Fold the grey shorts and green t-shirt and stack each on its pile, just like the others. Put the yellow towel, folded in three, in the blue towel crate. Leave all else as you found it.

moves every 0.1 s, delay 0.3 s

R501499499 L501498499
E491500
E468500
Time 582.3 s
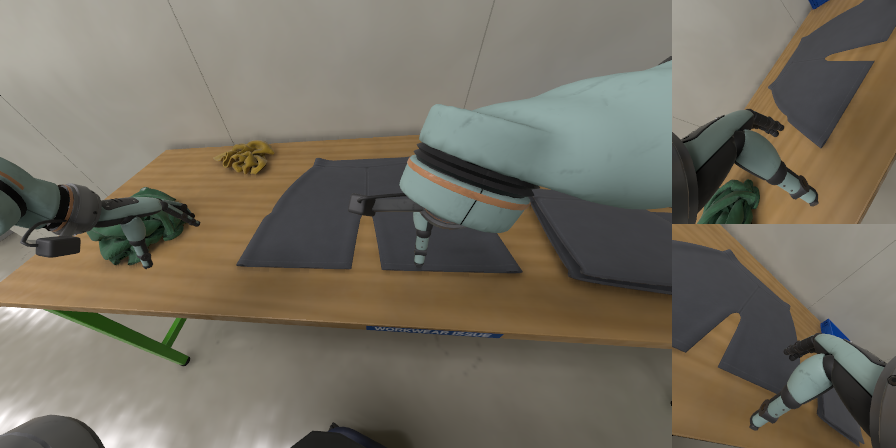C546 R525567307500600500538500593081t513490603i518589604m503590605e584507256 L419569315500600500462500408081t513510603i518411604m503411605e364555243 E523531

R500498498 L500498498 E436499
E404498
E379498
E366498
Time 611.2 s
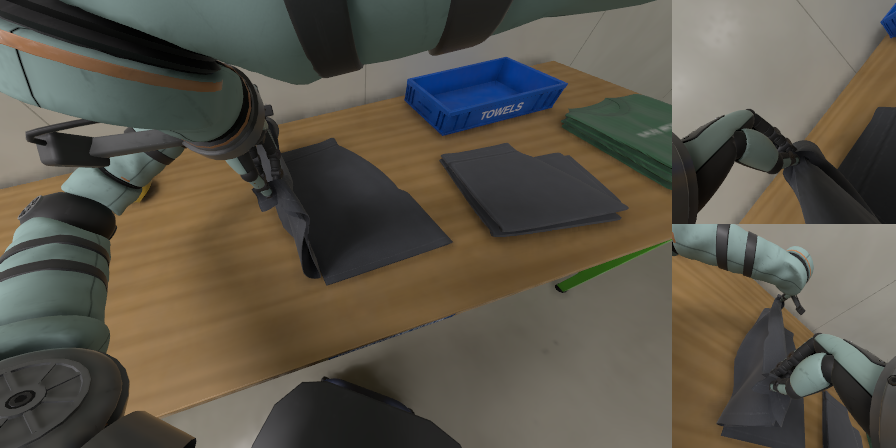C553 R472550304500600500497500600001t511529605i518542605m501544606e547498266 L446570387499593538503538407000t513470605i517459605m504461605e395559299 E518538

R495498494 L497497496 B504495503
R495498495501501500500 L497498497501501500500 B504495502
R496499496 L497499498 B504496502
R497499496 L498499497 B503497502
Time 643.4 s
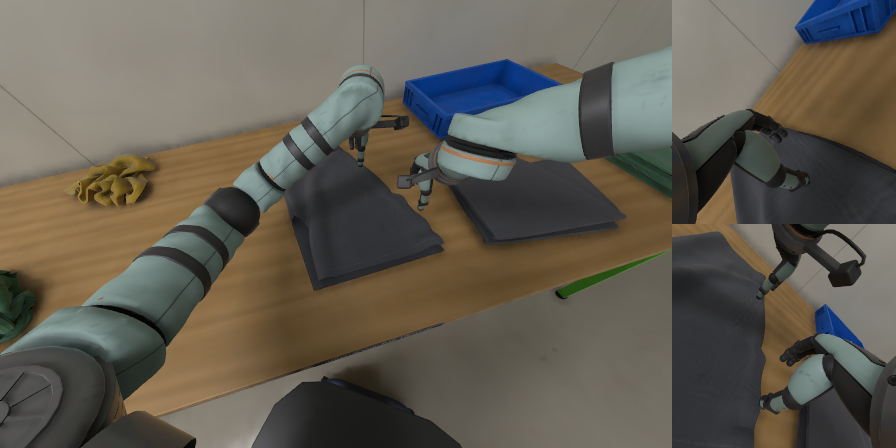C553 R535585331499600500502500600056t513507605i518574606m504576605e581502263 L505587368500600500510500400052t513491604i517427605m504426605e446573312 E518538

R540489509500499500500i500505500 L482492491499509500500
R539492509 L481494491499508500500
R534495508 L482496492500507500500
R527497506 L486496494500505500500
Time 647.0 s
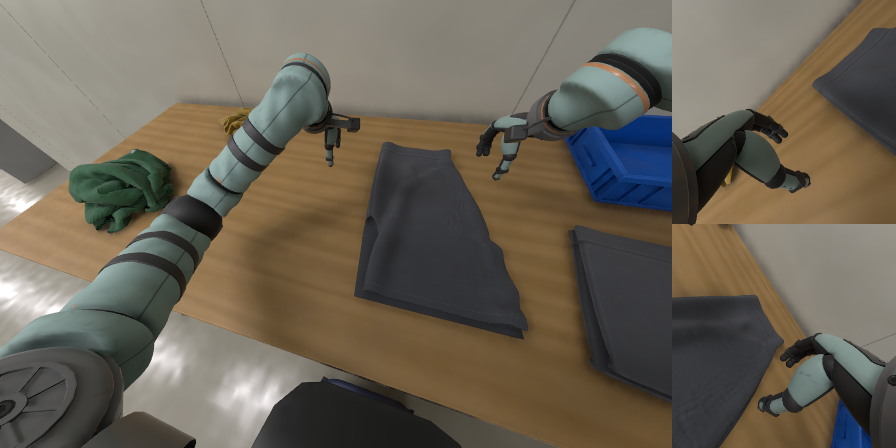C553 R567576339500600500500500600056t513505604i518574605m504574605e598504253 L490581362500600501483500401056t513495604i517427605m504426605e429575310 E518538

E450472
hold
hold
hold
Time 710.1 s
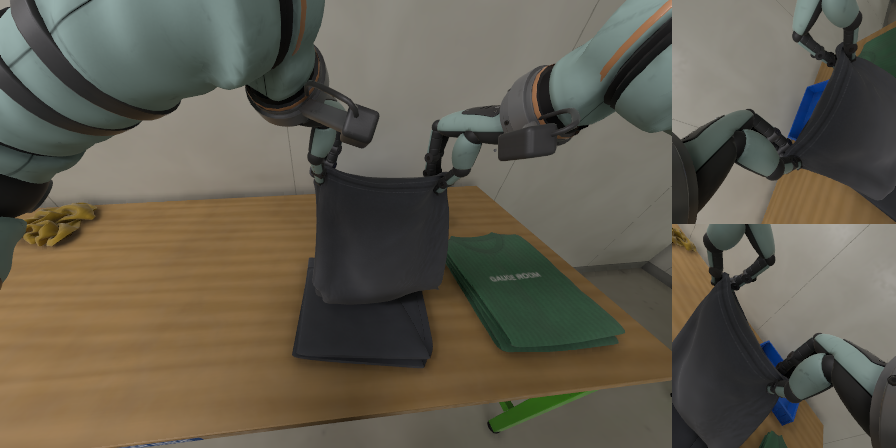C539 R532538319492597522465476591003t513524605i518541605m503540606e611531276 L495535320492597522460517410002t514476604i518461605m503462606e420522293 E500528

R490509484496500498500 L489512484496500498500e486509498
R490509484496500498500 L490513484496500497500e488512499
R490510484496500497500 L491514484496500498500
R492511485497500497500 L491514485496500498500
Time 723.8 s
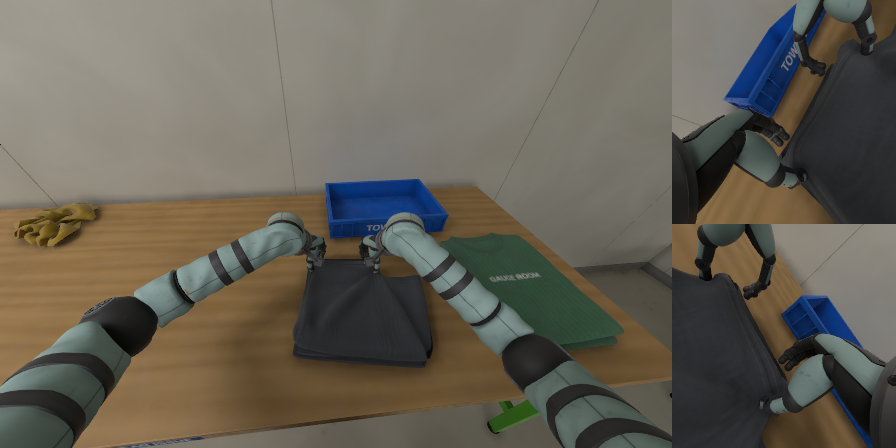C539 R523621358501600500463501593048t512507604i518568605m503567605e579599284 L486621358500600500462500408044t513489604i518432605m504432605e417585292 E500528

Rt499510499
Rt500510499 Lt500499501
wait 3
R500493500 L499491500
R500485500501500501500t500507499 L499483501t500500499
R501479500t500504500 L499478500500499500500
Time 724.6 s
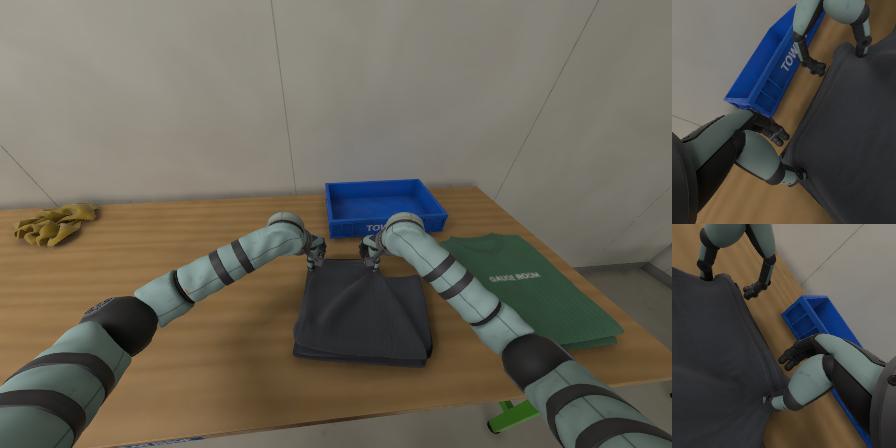C539 R523621358501600500463501593043t512512604i518568605m503567605e579599284 L486621358500600500462500408043t513488605i518432605m504432605e417585292 E500528

R502474499t501500500e498493505 L498475498t500501499
R505472497501502500500t501495500 L495473497500498500500t500501500
R508474496501503500500t500493500 L491474497500497500500
R513475495500503500500 L486475496500497500500
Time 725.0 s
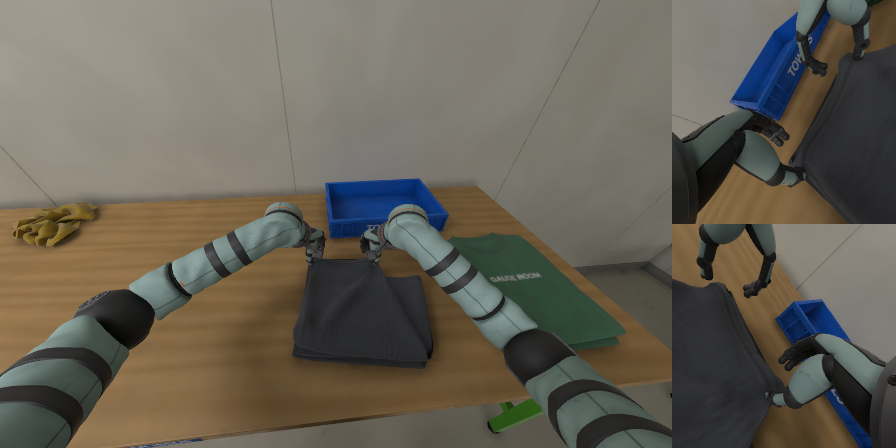C539 R523614357500600500463500593037t512518604i518568605m503567605e579597284 L485614358500600500463500407043t513488604i518432605m504432605e417582292 E500528

R517476494499503500500 L482476495500497500500
R522478492500504500500 L478478493499497500500
R525480491500504500500 L475479491499497500500
R528481490500503500500 L473481490500496501500
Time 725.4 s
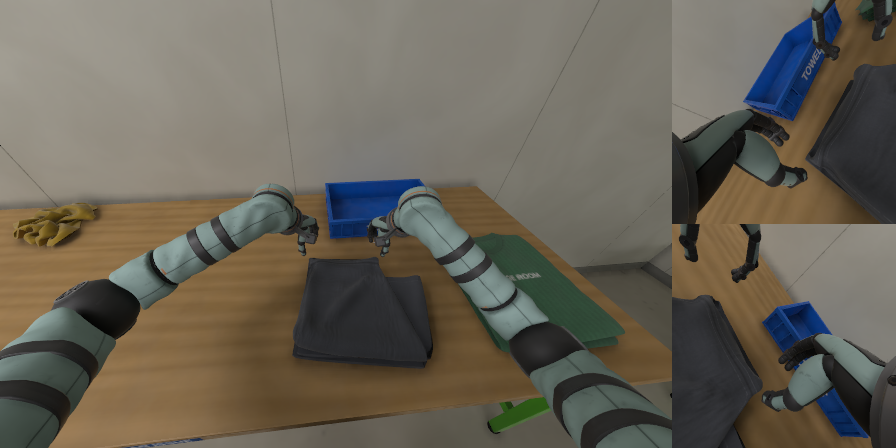C539 R527605357500600501467499594042t512513604i518568605m503567605e581594286 L481604357500600500466501406044t513489605i518432605m504432605e413576293 E500528

R528483489500503500500 L472484490500497501500
R525488491 L474488491500498500500
R521492493499502499500 L479491493500498500500e487499492
R512495495 L489494496
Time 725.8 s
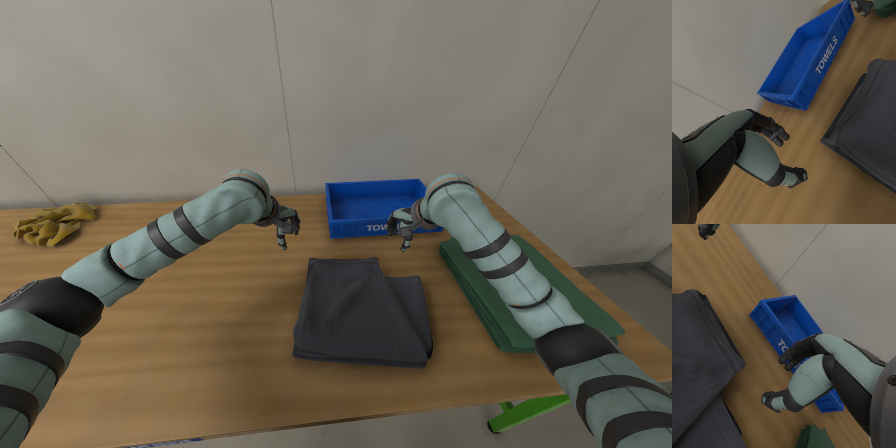C539 R539595353499600502472498596043t512512604i518568605m503567605e589591285 L469595353500600500471500404044t513489605i518432605m504432605e404571290 E500528

R503497498500500500500 L497498498
hold
hold
hold
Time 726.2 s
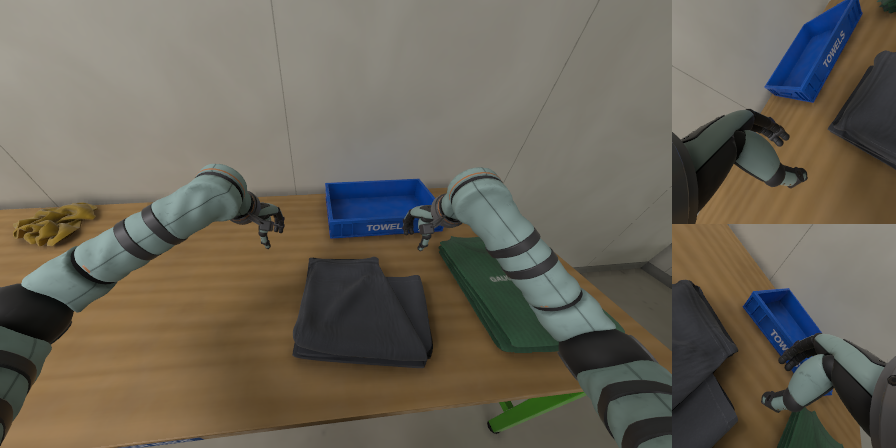C539 R547593350500600501475499597044t512512604i518568605m503567605e596589282 L462592351500600501473501404044t513489605i518432605m504432605e398570287 E500528

B500502500
B500506500
B499511500
B499516501
B499520501
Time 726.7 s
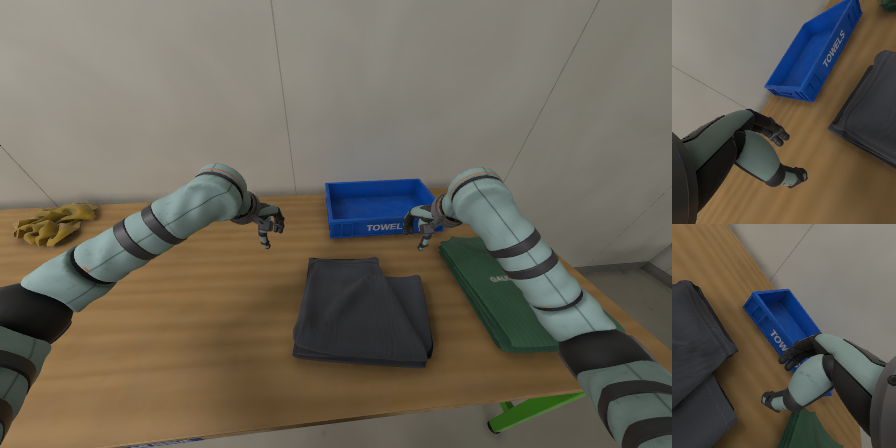C539 R546593350500600501474499597044t512512604i518568605m503567605e595589282 L462592351500600500473500404044t513489605i518432605m504432605e397570286 E500528

B499524501
B499528501
B499532501
B498536502
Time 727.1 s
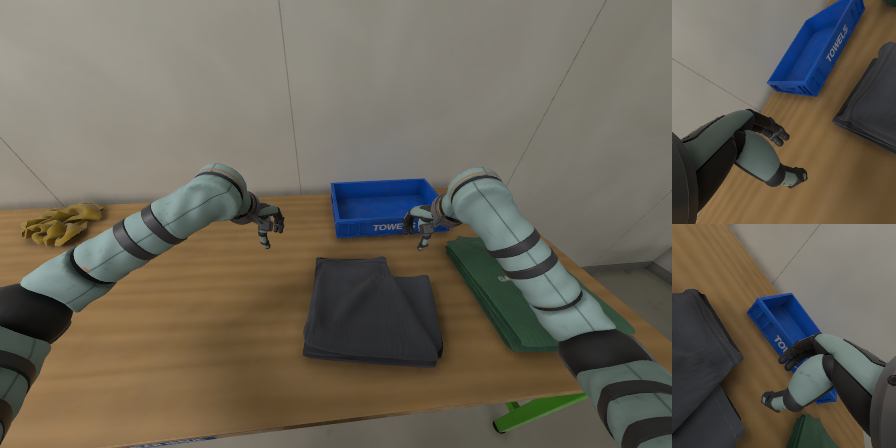C539 R546593350500600501474499597044t512512604i518568605m503567605e595589282 L461592351500600500473500404044t513489605i518432605m504432605e397570286 E500528

B498540502
B498544502
B497547502
B497550502
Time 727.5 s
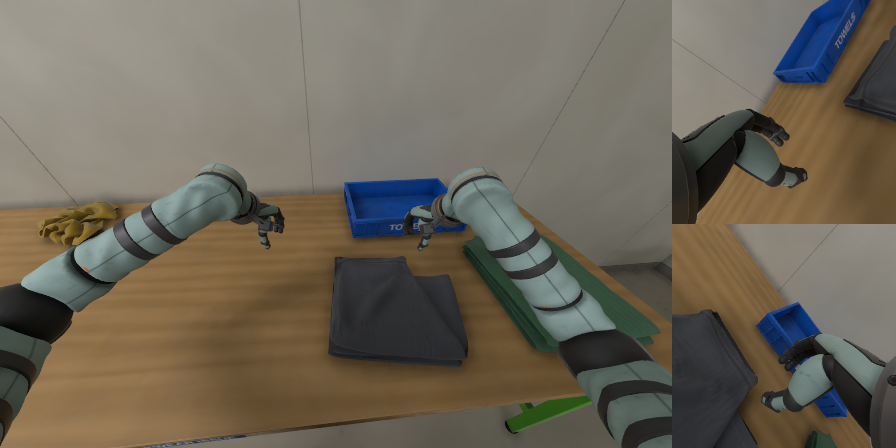C539 R546593350500600501474499597044t512512604i518568605m503567605e593589282 L461592351500600500473500404044t513489605i518432605m504432605e395570286 E500528

B497554503
B497557503
B497560502
B497562502
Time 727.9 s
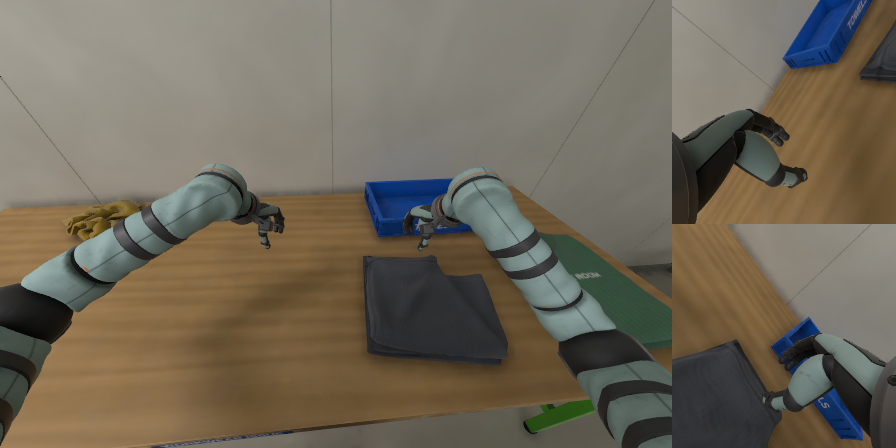C539 R546593350500600501474499597044t512512604i518568605m503567605e595589282 L462592351500600500473500404044t513489605i518432605m504432605e397570286 E500528

B497564503
B497566503
B497568503
B496569503
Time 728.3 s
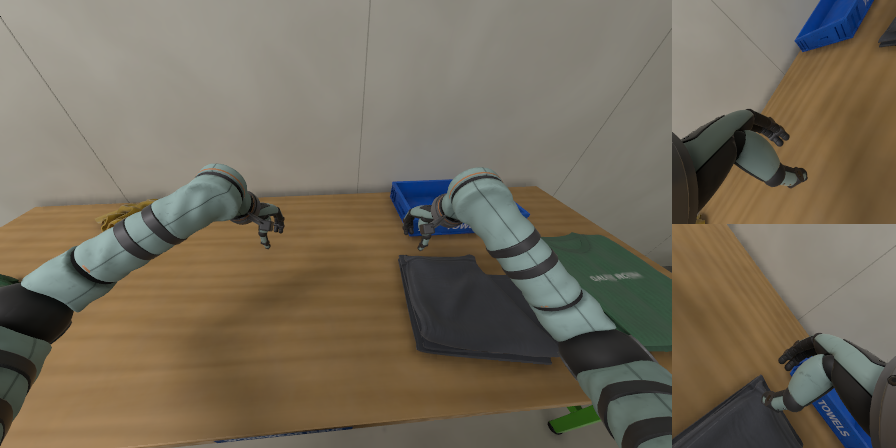C539 R546593350500600501474499597044t512512604i518568605m503567605e595589282 L462592351500600500473500404044t513489605i518432605m504432605e397570286 E500528

B496571503
B496572503
B497572504
B497573504
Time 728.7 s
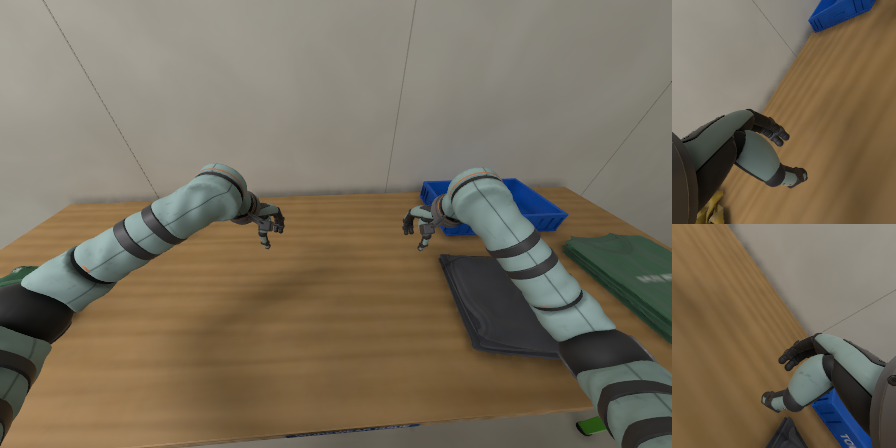C539 R547593350500600501474499597044t512512604i518568605m503567605e596589282 L462592351500600500473500404044t513489605i518432605m504432605e398570286 E500528

L500499500 B496574503
B496573503
B496573503
B496572503
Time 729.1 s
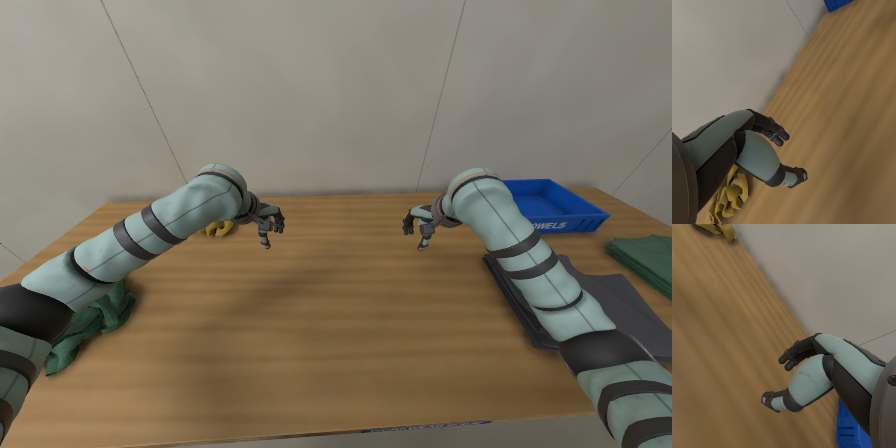C539 R547593350500600501474499597044t512512604i518568605m503567605e596589282 L462592351500600500473500404044t513489605i518432605m504432605e398570286 E500528

B496571503
B497570503
B497569503
B497567503
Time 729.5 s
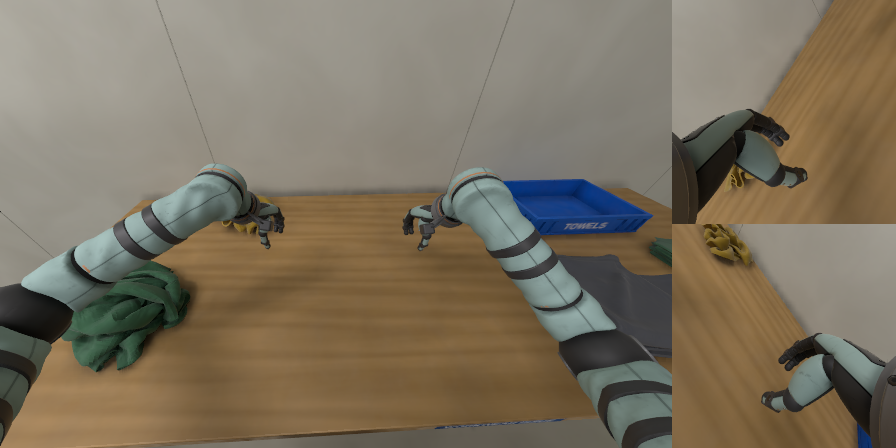C539 R547593350500600501474499597044t512512604i518568605m503567605e596589282 L462592351500600500473500404044t513489605i518432605m504432605e398570286 E500528

B497565503
B497563503
B497560503
B497557503
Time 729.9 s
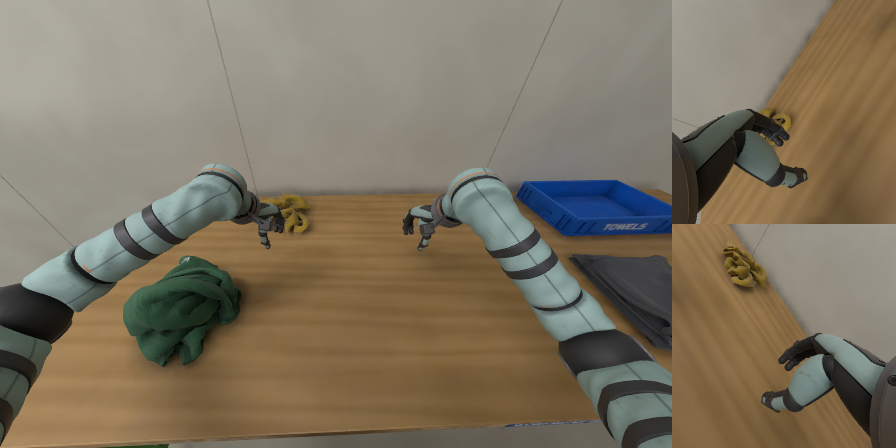C539 R547593350500600501474499597044t512512604i518568605m503567605e596589282 L462592351500600500473500404044t513489605i518432605m504432605e398570286 E500528

B497555502
B497552502
B497549502
B498545502
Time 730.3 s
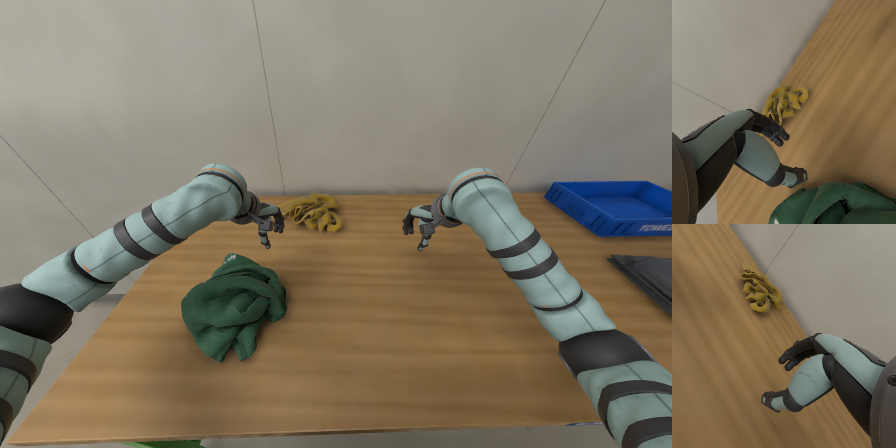C539 R547592350500600501474499597044t512512604i518568605m503567605e596589282 L462592351500600500473500404044t513489605i518432605m504432605e398570286 E500528

B498542502
B498538502
B498534501
B499530501
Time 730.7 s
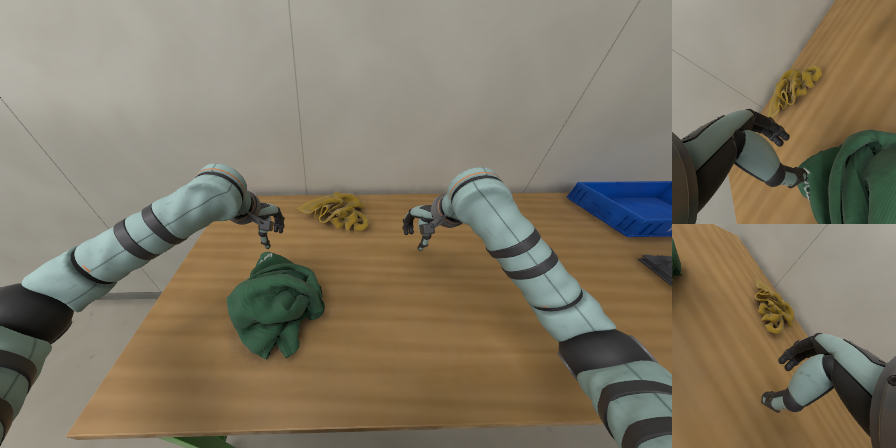C539 R547592350500600501474499597044t512512604i518568605m503567605e596589282 L462592351500600500473500404044t513489605i518432605m504432605e398570287 E500528

B499525501
B499521501
B499517501
B499513501
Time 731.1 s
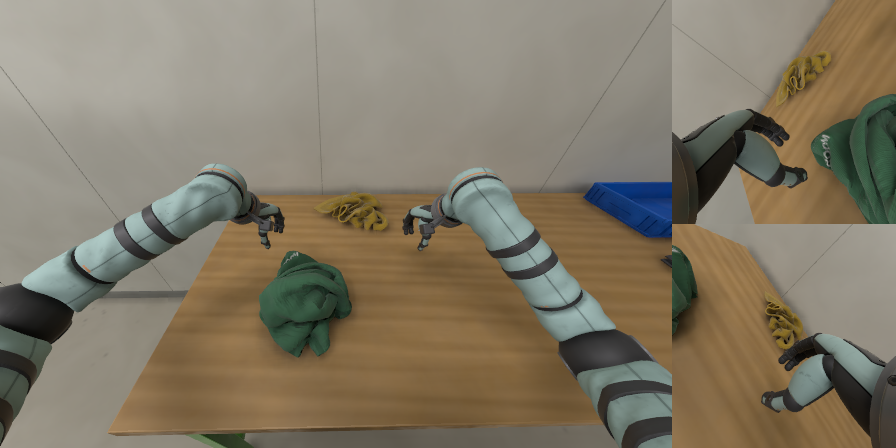C539 R547593350500600501474499597044t512512604i518568605m503567605e595589282 L462592351500600500473500404044t513489605i518432605m504432605e397570286 E500528

B500508500
B500504500
hold
hold
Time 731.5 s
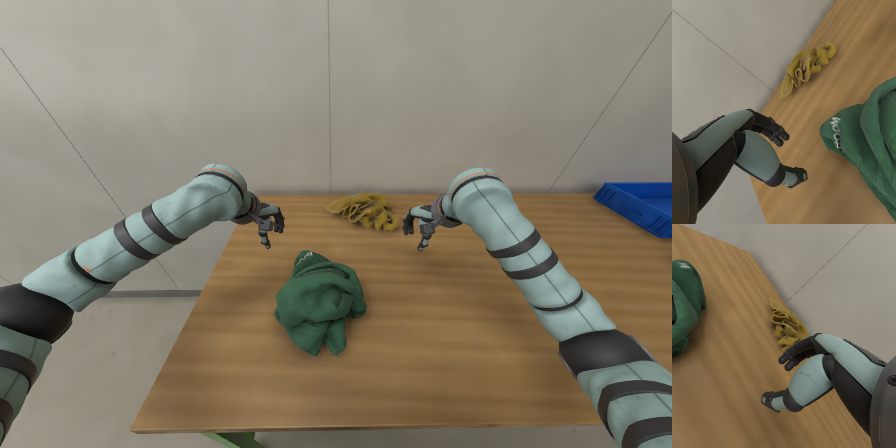C539 R547593350500600501474499597044t512512604i518568605m503567605e596589282 L462592351500600500473500404044t513489605i518432605m504432605e398570286 E500528

hold
hold
hold
R494499489 L498498498
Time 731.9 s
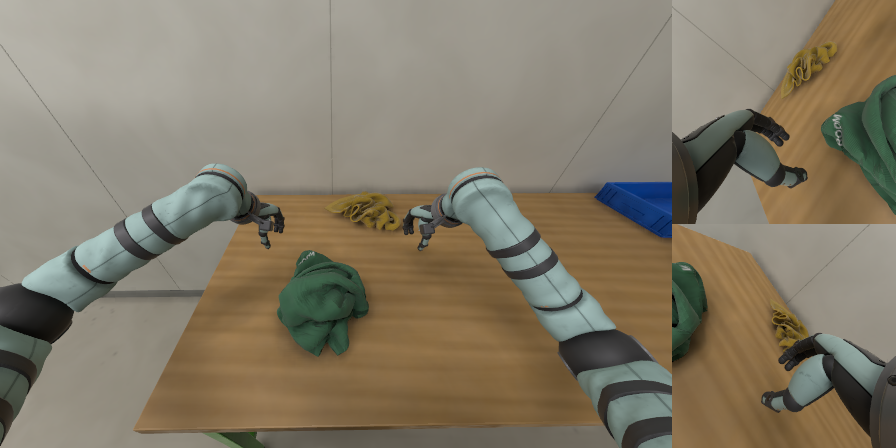C539 R547593350500600501474499597044t512512604i518568605m503567605e596589282 L462592351500600500473500404044t513489605i518432605m504432605e398570286 E500528

R488499479500501500500 L497497498
R485499473 L495496497
R482500468500501500500 L494496497
R478502465499502500500 L493495497
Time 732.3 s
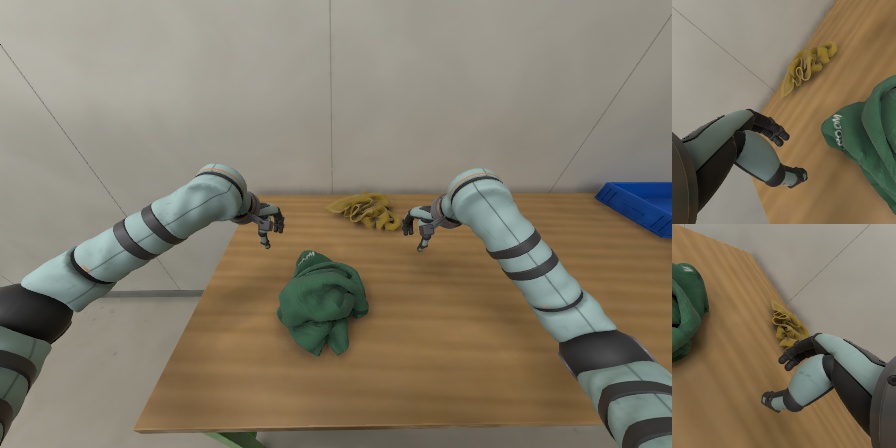C539 R545593348500600501474499597044t512512604i518568605m503567605e596589282 L461592351500600500473500404044t513489605i518432605m504432605e397570286 E500528

R476503463499502500500e497501501 L491495496
R476505462499502500500e495502502 L490495495
R475506463499502500500 L490494495
R476507466499502500500 L489494494
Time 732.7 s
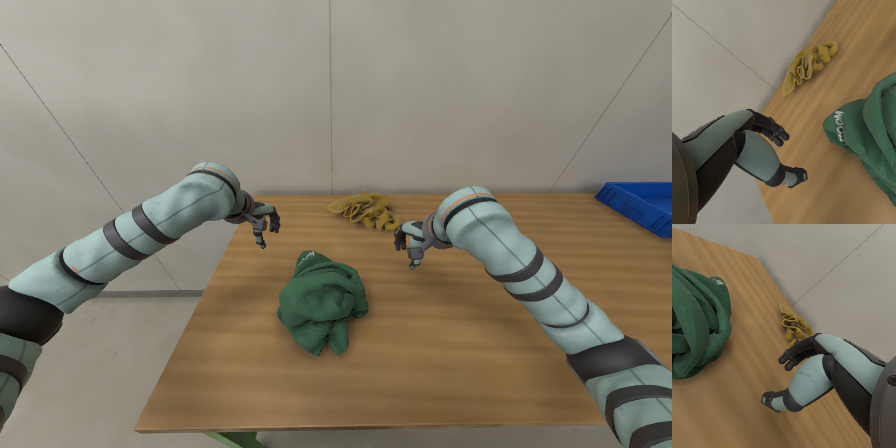C539 R537594335500600501477499597044t512512604i518568605m503567605e598589281 L459591350500600500473500404044t513489605i518432605m504432605e395569285 E500528

R477509469499502500500 L488494494
R477510473499502500500 L489494494
R478510476e484503508 L488493494
R478512479499502501500 L488493494500499500500
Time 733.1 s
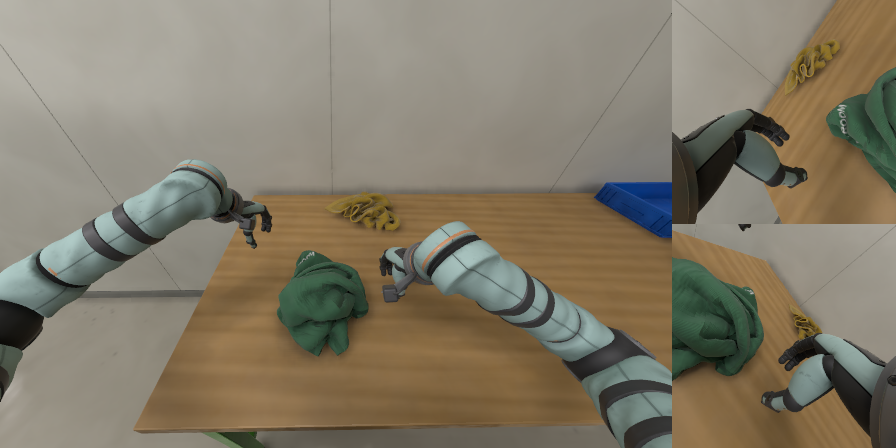C539 R527597320500600501480499598044t512512604i518568605m503567605e596588283 L454589349500600500473500404044t513489605i518432605m504432605e392567282 E500528

R479513482 L488494493
R480515486500502500500 L487494493
R480518489500503500500e482504505 L487493492
R482524490500504500500e485506503 L486493492
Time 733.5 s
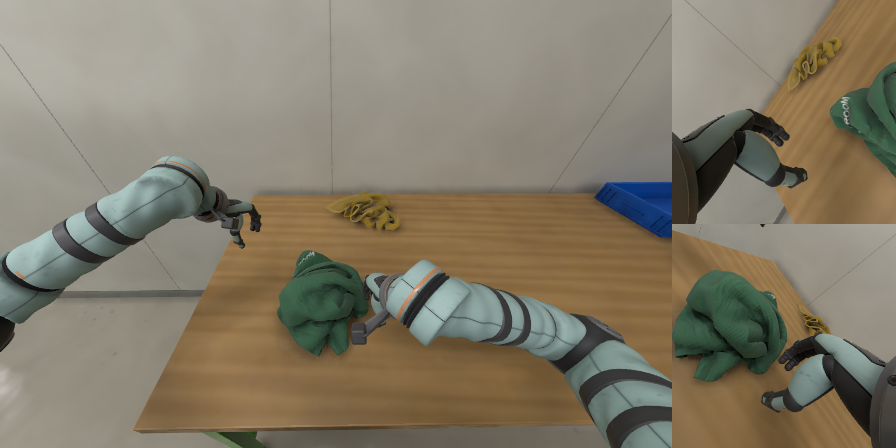C539 R518602310500600501482500598044t512512604i518568605m503567605e589588287 L450587347500600500473500404044t513489605i518432605m504432605e388566279 E500528

R484529491500504500500e486515497 L486493492
R486530493500503501500 L488493492
R488527495500503501500 L489493492
R491523496 L491494493
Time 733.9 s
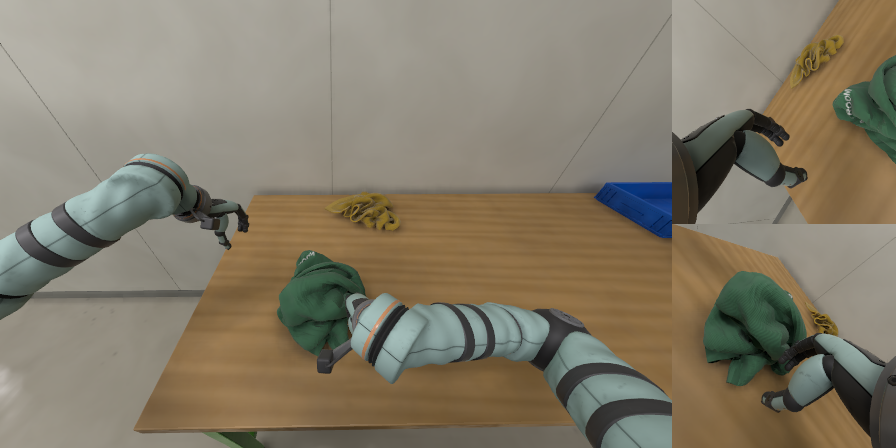C539 R508612304501600501488500599044t512512604i518568605m503567605e582590289 L443584343500600501474501403044t513489605i518432605m504432605e383563274 E500528

R493519498500502500500 L493495495
R497510499 L496497497
R500502499
hold
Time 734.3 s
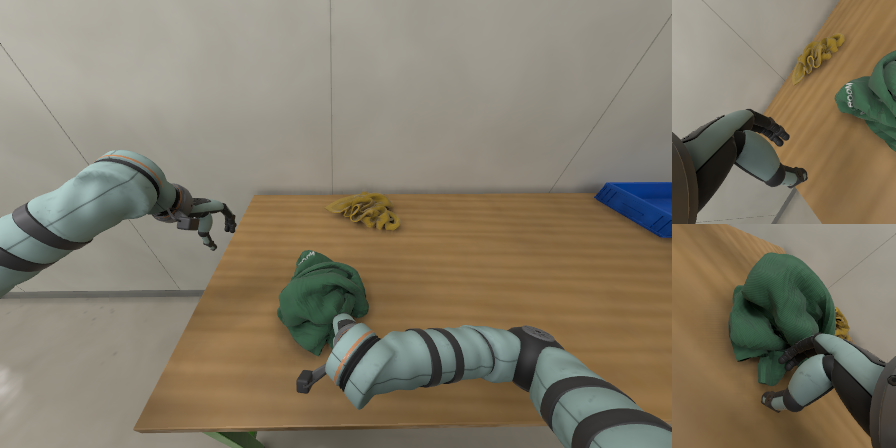C539 R503624302500600500492500600044t512512604i518568605m503567605e577598285 L438582341500600500474501403044t513489605i518432605m504432605e379561270 E500528

hold
hold
Rm500501500
Ri500500501
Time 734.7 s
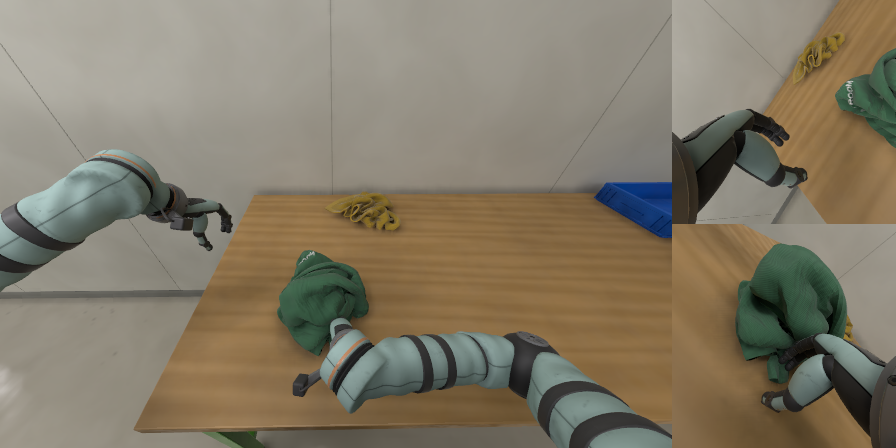C539 R501628302500600500493500600043t512512604i518568605m503567605e576600284 L436582340500600500474500403044t513489605i518432605m504432605e379561269 E500528

hold
R500500499
hold
hold
R501500499
hold
Ri500500499m501500500
hold
R501500499
Rm500501501
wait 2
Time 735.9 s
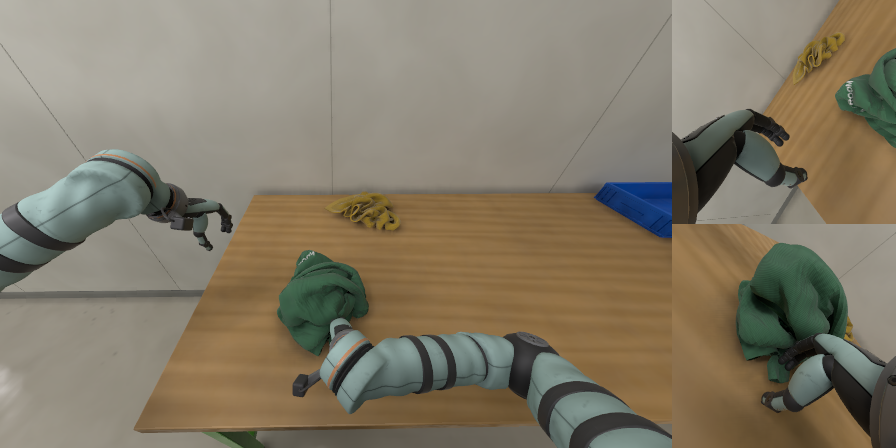C539 R501628302500600500493500600043t512511604i518567605m504567605e576600284 L436582340500600500474500403044t513489605i518432605m504432605e379561269 E500528

hold
Rt500505500i500495500m500495500
hold
Rm500495500
Rt500504501i500496501m500495500
Rt500503500i500496500m500495500
Rt500504500i500495500m500495500
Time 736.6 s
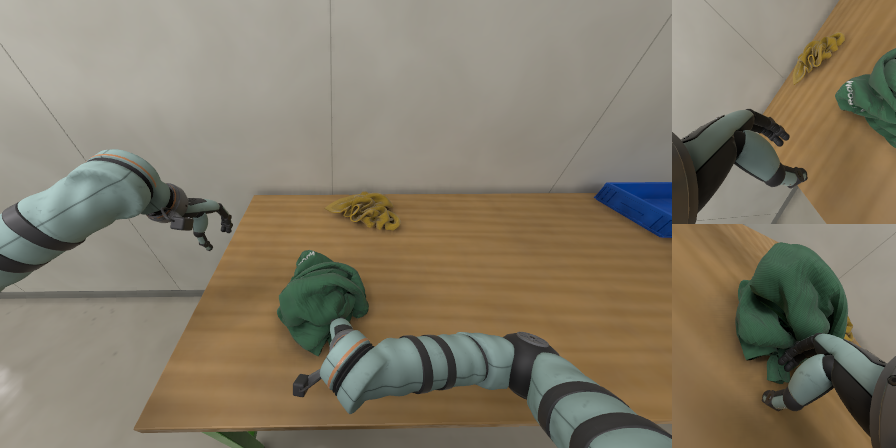C539 R501628302500600501493500600038t512514604i518564605m504565605e576600284 L436582340500600500474500403044t513489605i518432605m504432605e379561269 E500528

Rt500504500i500494500m500495500
Rt500504500m500495500
Rt500504500i500495500m500495500
Rt500504500i500494500m500495500
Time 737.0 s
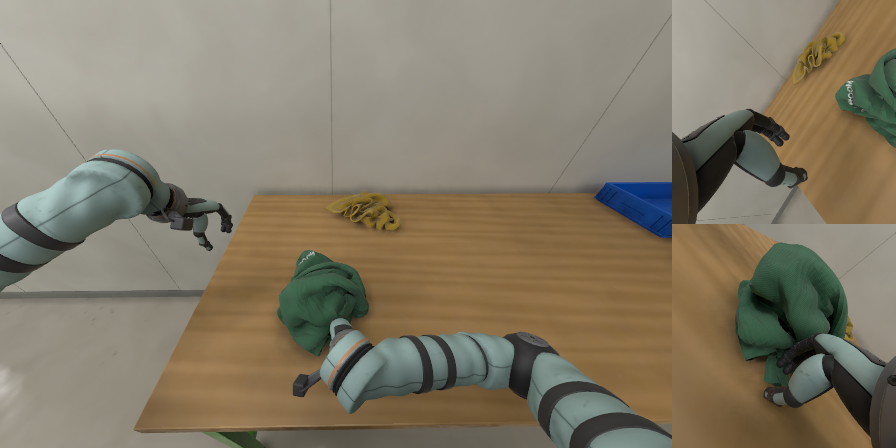C539 R501628302500600501493500600029t512518604i518560605m504560605e576600284 L436582340500600500474500403044t513489605i518432605m504432605e379561269 E500528

Rt500504500i500494500m500495500
R501500498t500504500i500494500m500495500
Rt500504500i500493500m500495500
Rt500504500i500493500m500495500
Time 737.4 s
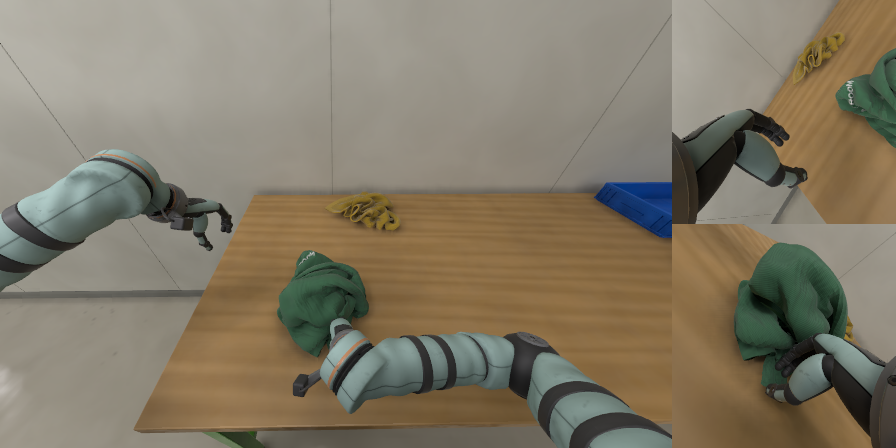C539 R501628302500600500493500600019t513523604i518555606m504554605e576600284 L436582340500600500474500403044t513489605i518432605m504432605e379561269 E500528

R501501498t500505500i500493499m500495500
Rt500505500i500492499m500495500
Rt500505500i500493498m500495500
Rt500505500m500496500
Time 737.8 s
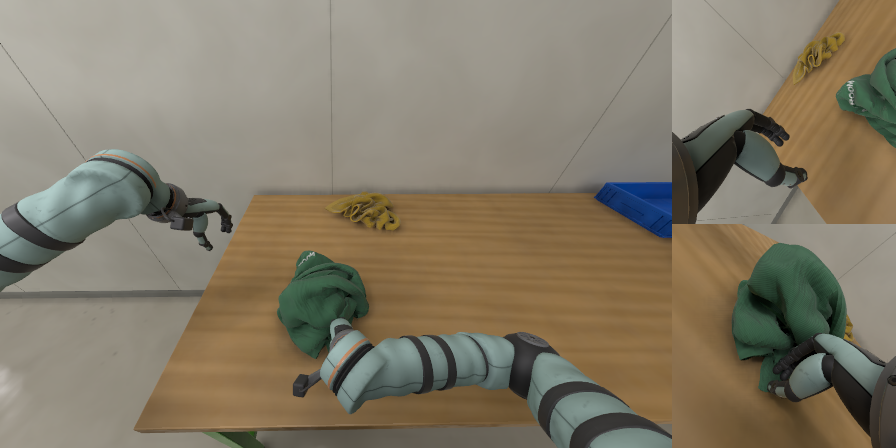C539 R501628302500600500493500600008t513527605i518548606m504548605e576600284 L436582340500600500474500403044t513489605i518432605m504432605e379561269 E500528

Rt500505500i500496499m500495500
Rt500507500m500495500
Rt500507499m500498500
Rt500508499i499499500
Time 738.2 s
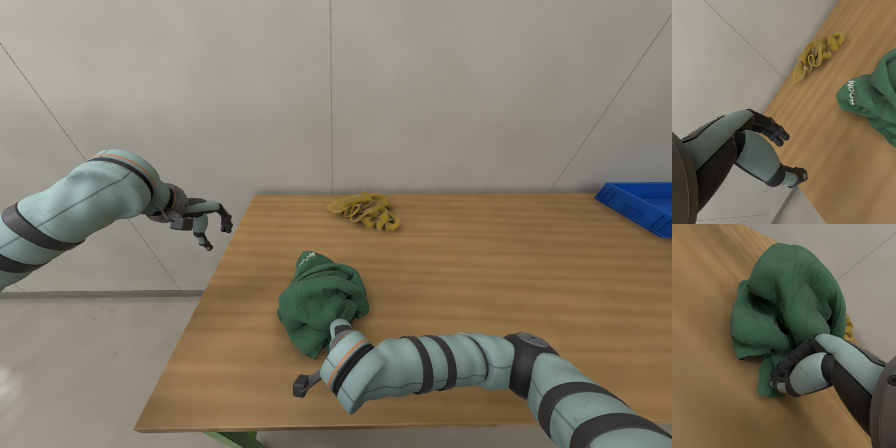C539 R501628302500600500493500600000t513532605i518540605m504543605e576600284 L436582340500600500474500403044t513489605i518432605m504432605e379561269 E500528

Rt501518494i498490496m500494497
Rt503529488i497483492m501490495
R501500499t505534483i497479489m501488494
R501500499m502490495
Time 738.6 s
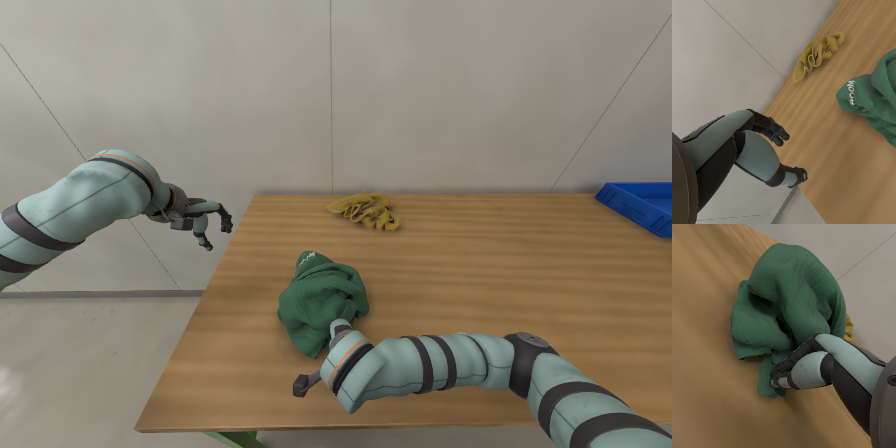C539 R501628302500600500493500600000t512534606i518541605m504540605e576600284 L436582340500600500474500403044t513489605i518432605m504432605e379561269 E500528

Rm502491495
hold
hold
hold
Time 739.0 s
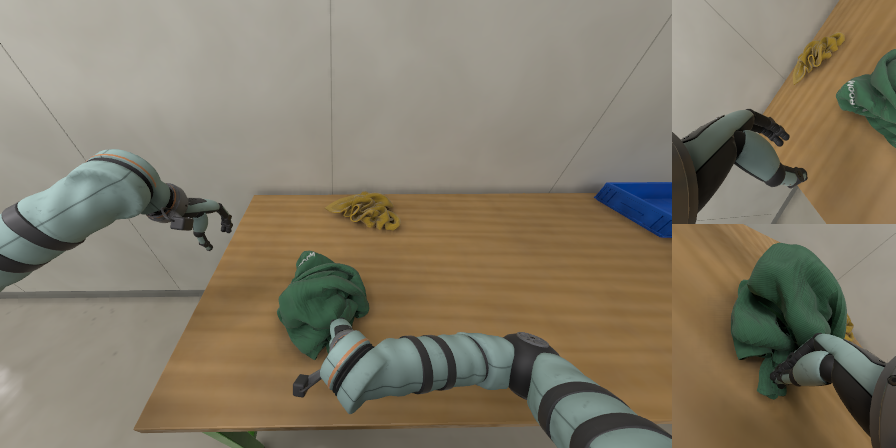C539 R501628302500600500493500600000t511540604i518537604m503537605e576600284 L436582340500600500474500403044t513489605i518432605m504432605e379561269 E500528

hold
hold
R501501499
hold
R501500498
hold
hold
hold
hold
hold
hold
hold
R501501499
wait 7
R502492500
R504485501500499500500
R505479503500498501500
